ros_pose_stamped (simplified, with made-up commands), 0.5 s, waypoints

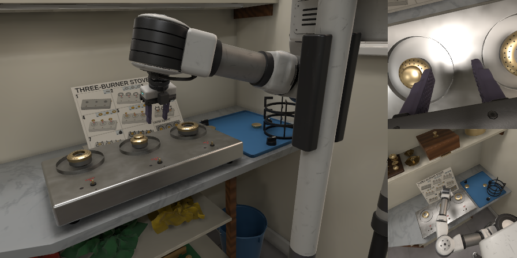R 697 217 988, 30 3 -95, 10 -100 0, 51. Base. Camera -147 518 1269, 83 -44 -35, -48 -87 -6
pose: {position: {x: 0.6965, y: 0.2167, z: 0.9883}, orientation: {x: -0.987, y: -0.048, z: -0.153, w: 0.009}}
gripper: {position: 0.0512}
base: {forward: 0.0000, left: 0.0000, turn_left: 0.000}

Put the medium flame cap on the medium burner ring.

pose: {position: {x: 0.7162, y: 0.0211, z: 0.9701}, orientation: {x: -0.993, y: -0.108, z: -0.051, w: 0.010}}
gripper: {position: 0.0584}
base: {forward: -0.0001, left: -0.0001, turn_left: 0.000}
